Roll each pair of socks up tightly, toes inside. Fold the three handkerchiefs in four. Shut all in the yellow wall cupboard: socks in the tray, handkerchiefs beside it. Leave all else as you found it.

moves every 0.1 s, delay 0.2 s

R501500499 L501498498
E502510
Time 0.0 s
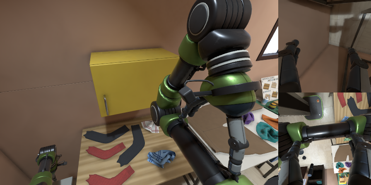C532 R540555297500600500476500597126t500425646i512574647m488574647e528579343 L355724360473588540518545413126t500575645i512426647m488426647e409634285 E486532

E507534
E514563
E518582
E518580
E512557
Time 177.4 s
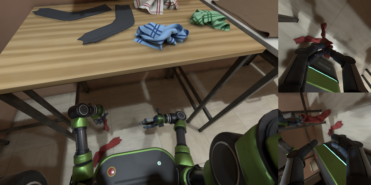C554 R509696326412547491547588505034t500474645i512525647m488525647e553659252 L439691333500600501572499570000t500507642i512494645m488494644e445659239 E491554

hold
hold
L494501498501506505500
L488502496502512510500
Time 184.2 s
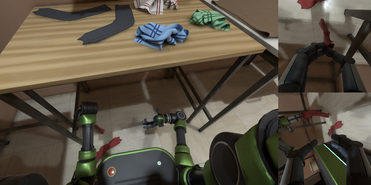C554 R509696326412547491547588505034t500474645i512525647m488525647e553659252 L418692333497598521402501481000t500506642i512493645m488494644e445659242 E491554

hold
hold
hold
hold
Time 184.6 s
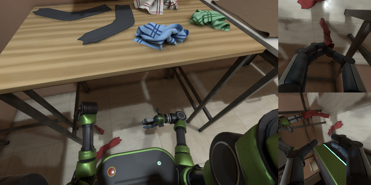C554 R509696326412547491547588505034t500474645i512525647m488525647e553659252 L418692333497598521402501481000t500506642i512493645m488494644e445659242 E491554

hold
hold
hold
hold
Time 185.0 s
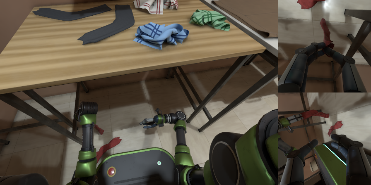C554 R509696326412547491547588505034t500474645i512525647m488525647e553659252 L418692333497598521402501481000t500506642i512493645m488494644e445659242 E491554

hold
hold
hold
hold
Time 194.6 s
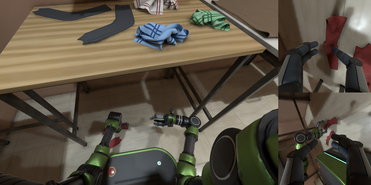C554 R526692332420557518556582487034t500474645i512525647m488525647e548658242 L457741342488588545513547413034t500526645i512475646m488475647e447658251 E491554

L490504485499475494500
L491504485499476494500
L492503486499476493500
L493503487499476493500
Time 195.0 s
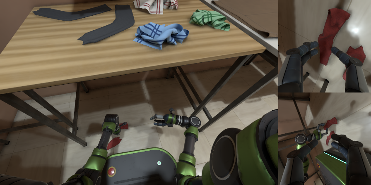C554 R526692332420557518556582487034t500474645i512525647m488525647e548658242 L453742337482590540540544420034t500526645i512475646m488475647e446659248 E491554

L493503487499476493500
L494503487499476494500
L495502488499476493500
L496502487499476493500
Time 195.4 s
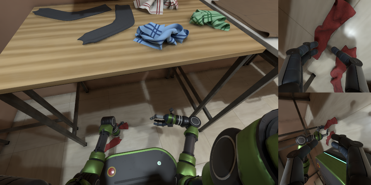C554 R526692332420557518556582487034t500474645i512525647m488525647e548658242 L451743333479592533564539434034t500526645i512475646m488475647e445659244 E491554

L497502488499476493500
L497503488498476493500
L498503488498476493500
L498503488498476492500
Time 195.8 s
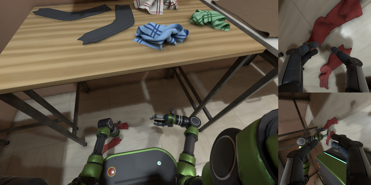C554 R526692332420557518556582487034t500474645i512525647m488525647e548658242 L449744328478594526583532454034t500526645i512475646m488475647e445659240 E491554

L499502489498476492500
L500502489498476492500
L501502489498476492500
L502502489498477492500
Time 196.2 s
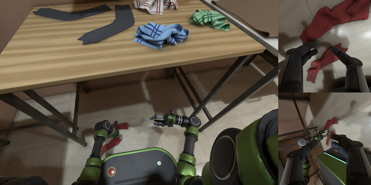C554 R526692332420557518556582487034t500474645i512525647m488525647e548658242 L449745324480596517595523478034t500526645i512475646m488475647e445659237 E491554

L502501490498477491500
L503501490497477491500
L504502490497477491500
L504502490496477491500
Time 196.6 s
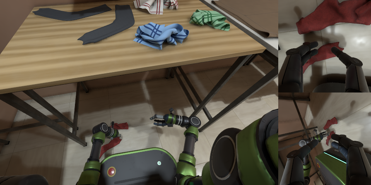C554 R526692332420557518556582487034t500474645i512525647m488525647e548658242 L449746321486598510599514504034t500526645i512475646m488475647e445659234 E491554

L504501490496477491500t500496499i500503499m500504499
L504501491496478491500t500498500i500502500m500502500
L504500493498484493500t500495499i500504499m500504499
L502500497t500500501i500501500m500500501
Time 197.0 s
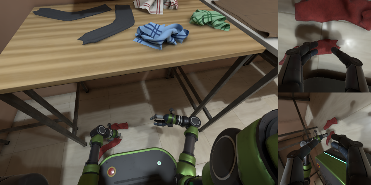C554 R526692332420557518556582487034t500474645i512525647m488525647e548658242 L451747317495600503595504529033t500526645i512475646m488476647e446659231 E491554

hold
Li500499501
Lt500501500
hold
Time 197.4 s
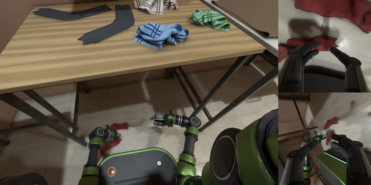C554 R526692332420557518556582487034t500474645i512525647m488525647e548658242 L452747316501600500591499542029t500523646i512478646m488477647e446658229 E491554

L502500504500502500500t500497499i500501500m500503499
L505500513500505500500t500493498i500504499m500505498
L509500523500509500500t500499500i500501500m500502500
L510501531500511500500t500495499i500505499m500505499
L511503534500512500500t500499501i500503501m500502501
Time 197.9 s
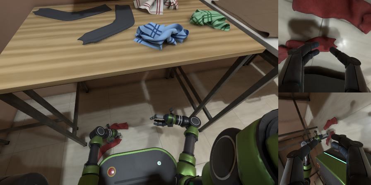C554 R526692332420557518556582487034t500474645i512525647m488525647e548658242 L453747318500600500592499540024t500520645i512479646m488480646e446658230 E491554

L510504536500513500500t500497500i500504500m500503500
L510504538500513500500t500497501i500504501m500504501
L509505540500513500500t500498500i500502500m500502500
L508507540500512500500t500496499i500504499m500504499
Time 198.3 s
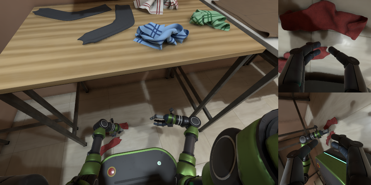C554 R526692332420557518556582487034t500474645i512525647m488525647e548658242 L456748329500600500596500527019t500518645i512482647m488483646e445659243 E491554

L506510538500512500500t500497500i500504500m500504500
L504513530500509500500t500496500i500505500m500505500
L502518518501506500500t500501500i500501500m500500501
L501517508501503500500t500495498i500504498m500504498
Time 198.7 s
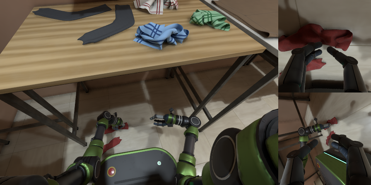C554 R526692332420557518556582487034t500474645i512525647m488525647e548658242 L459751342500600500599500513011t500514645i512486647m488487646e444656261 E491554

L500512502t500498501i500502500m500501500
Lt500495499i500504499m500505499
Lt500492496i500507497m500508497
Lt500488494i500511496m500511496
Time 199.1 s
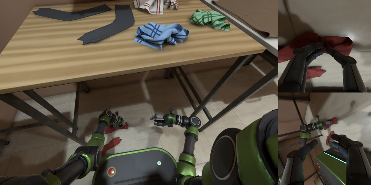C554 R526692332420557518556582487034t500474645i512525647m488525647e548658241 L459757345500600500600500509005t500511645i512489646m488490646e444653271 E491554

Lt500493497i500506498m500506498
Lt500498500i500502500m500502500
Lt500501502i500499501m500500501
L500500500t500502502i500499501m500499501
L500501500t500502501i500499501
L500502500t500502501
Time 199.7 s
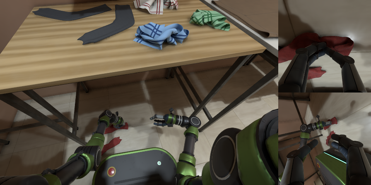C554 R526692332420557518556582487034t500474645i512525647m488525647e548658242 L459757345500600501600500509000t500505643i512495645m488495645e444653271 E491554

L500502500t500502501i500499501
L500502500t500502501m500499501
L500502500
L500502500
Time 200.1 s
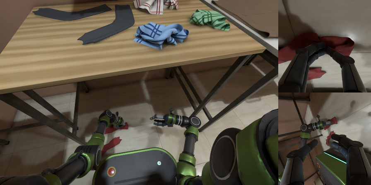C554 R526692332420557518556582487034t500474645i512525647m488525647e548658242 L459757345500600500600500509000t500507644i512494646m488495645e444653272 E491554

hold
Lt500502501i500499501
Lm500498501
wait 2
L502502499i500498501
L503502500t500504501i500496501m500496501
L505502500t500507501i500493501m500492501
L505502500t500506501
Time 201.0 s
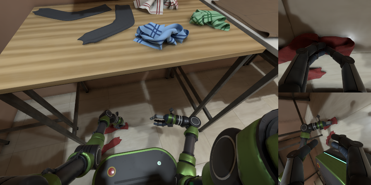C554 R526692332420557518556582488034t500474645i512525647m488525647e548658242 L459758345500600501600500509000t500508644i512494646m488495646e444653272 E491554

L505502500t500510501i500490501m500489501
L505501500499500499500
L505501500t500514502i500488501m500486501
L505501499i500489501
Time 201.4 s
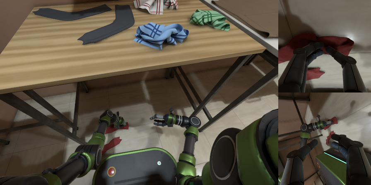C554 R526692332420557518556582488034t500474645i512525647m488525647e548658242 L460758345500600501600500509005t500511644i512488646m488490646e444653272 E491554

L504501499t500514501i500487501m500485501
L505501499t500514501i500487501m500487501
L505501499t500516501i500486501m500486501
L505502500t500514500i500486500m500487500
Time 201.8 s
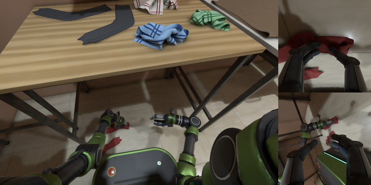C554 R526692332420557518556582488034t500474645i512525647m488525647e548658242 L462758345500600500600500509023t500520645i512480646m488479646e444653273 E491554

L505502500t500512500i500488500
L505501500t500514500i500487500m500489500
L505501499t500507501i500493501m500494501
L505501499t500501501i500499501m500499501
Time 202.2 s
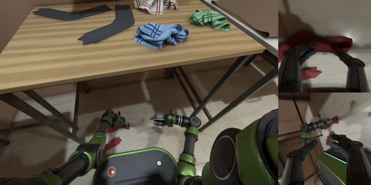C554 R526692332420557518556582488034t500474645i512525647m488525647e548658242 L463758346500600500600500509046t500531645i512469645m488468646e445652274 E491554

L505501499i500501501
L505501499t500497500i500504500m500504500
L505502499t500500501i500503500m500503500
L505502500t500505500i500499500m500499500
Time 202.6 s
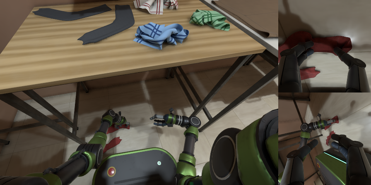C554 R526692332420557518556582488034t500474645i512525647m488525647e548658242 L465757346500600500600500509051t500532645i512464646m488464646e445652273 E491554

L505501500t500509501i500497501m500497501
L505501499i500498501m500498501
L505501499t500513501i500495501m500495501
L505502499i500497500m500497500
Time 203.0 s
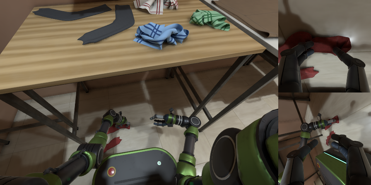C554 R526692332420557518556582488034t500474645i512525647m488525647e548658242 L466757346500600500600500509051t500532645i512464646m488464646e446652274 E491554

L505502499t500517500i500492500m500491500
L505502499t500514500i500495500m500494500
L505502499t500520500i500488500m500488500
L505502499t500516500i500492500m500492500
